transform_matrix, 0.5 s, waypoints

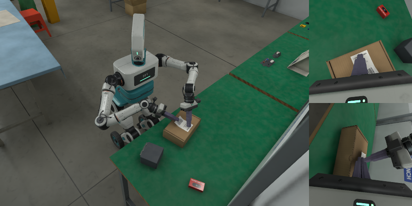R 544 -36 915, 71 57 -41, 44 10 89, 0. L 628 -5 913, 40 -25 -88, -5 -97 25, 0. Base. Camera 1097 -789 2004, -51 48 -71, 66 75 4
right matrix: -0.554 0.437 0.708 0.544 0.813 0.104 0.573 -0.036 0.177 0.893 -0.413 0.915; gripper: 0.000
left matrix: 0.913 -0.053 0.405 0.628 0.055 -0.967 -0.251 -0.005 0.405 0.251 -0.879 0.913; gripper: 0.000
base: 0.000 0.000 0.000

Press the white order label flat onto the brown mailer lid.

right matrix: -0.554 0.438 0.708 0.544 0.813 0.104 0.573 -0.036 0.177 0.893 -0.413 0.915; gripper: 0.015
left matrix: 0.916 -0.052 0.398 0.628 0.053 -0.967 -0.249 -0.005 0.398 0.249 -0.883 0.907
